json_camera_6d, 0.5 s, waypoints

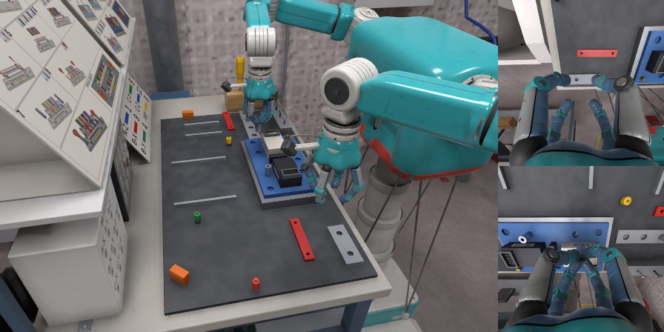R 27 -128 992, -1 80 60, 55 -50 67, 7, tips 0 -11 122, 15 0 123, 0 9 121, -8 0 120. L 151 46 673, -1 80 60, -82 -35 45, 44, tips 0 29 123, 28 0 123, 0 -28 123, -28 0 123. Base. Camera 636, 1 -80 -60
{"right": {"position": [0.027, -0.128, 0.992], "rotation": [-0.835, -0.335, 0.437, 0.550, -0.499, 0.670], "gripper": 0.007, "thumb": [0.000, -0.011, 0.122], "index": [0.015, 0.000, 0.123], "middle": [0.000, 0.009, 0.121], "ring": [-0.008, 0.000, 0.120]}, "left": {"position": [0.151, 0.046, 0.673], "rotation": [-0.566, 0.491, -0.662, -0.825, -0.346, 0.448], "gripper": 0.044, "thumb": [0.000, 0.029, 0.123], "index": [0.028, 0.000, 0.123], "middle": [0.000, -0.028, 0.123], "ring": [-0.028, 0.000, 0.123]}, "base": [0.000, 0.000, 0.000]}

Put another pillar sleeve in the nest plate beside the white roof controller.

{"right": {"position": [0.028, -0.079, 1.011], "rotation": [-0.835, -0.334, 0.437, 0.550, -0.496, 0.672], "gripper": 0.000, "thumb": [0.001, 0.007, 0.111], "index": [-0.015, -0.001, 0.101], "middle": [0.004, -0.013, 0.106], "ring": [0.010, -0.002, 0.109]}, "left": {"position": [0.151, 0.046, 0.673], "rotation": [-0.566, 0.491, -0.662, -0.824, -0.346, 0.448], "gripper": 0.044, "thumb": [0.000, 0.029, 0.124], "index": [0.029, 0.000, 0.123], "middle": [0.000, -0.028, 0.123], "ring": [-0.028, 0.000, 0.123]}, "base": [0.000, 0.000, 0.000]}
